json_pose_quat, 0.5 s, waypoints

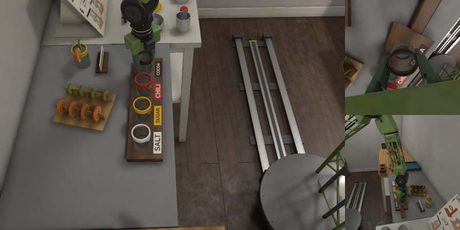R 778 -203 52, 0 0 -100, -70 -72 0, 53. Base. Camera 618 567 881, 4 -56 -83, -100 -9 1
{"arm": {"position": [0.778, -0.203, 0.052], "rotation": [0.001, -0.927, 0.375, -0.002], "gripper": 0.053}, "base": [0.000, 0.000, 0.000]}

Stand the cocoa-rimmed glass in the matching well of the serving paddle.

{"arm": {"position": [0.778, -0.203, 0.051], "rotation": [-0.001, -0.927, 0.375, 0.001], "gripper": 0.076}}
